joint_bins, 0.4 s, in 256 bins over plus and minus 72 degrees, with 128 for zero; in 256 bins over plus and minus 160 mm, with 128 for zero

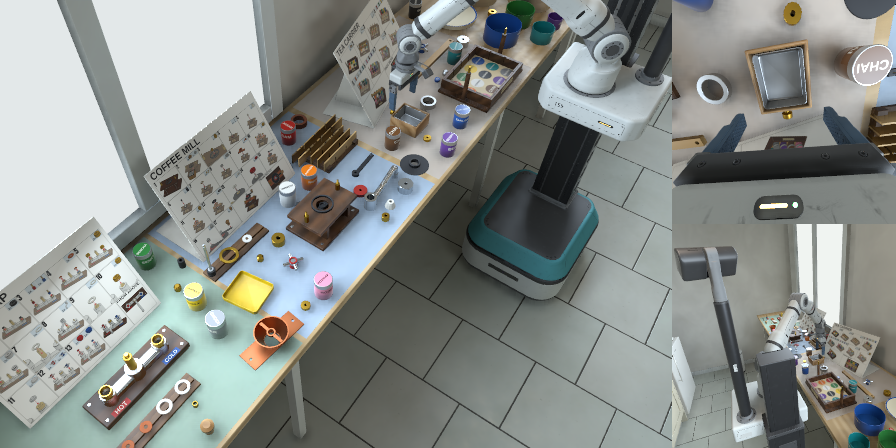R joints 52 47 88 0 45 -139, 436 -476 102, 0 0 -100, 100 -5 0, 104. Torso joints 595. Base. Camera 1830 284 1410, -50 -37 -78, -60 80 0

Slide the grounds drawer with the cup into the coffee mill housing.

128 130 128 128 126 123 241 128 128 128 128
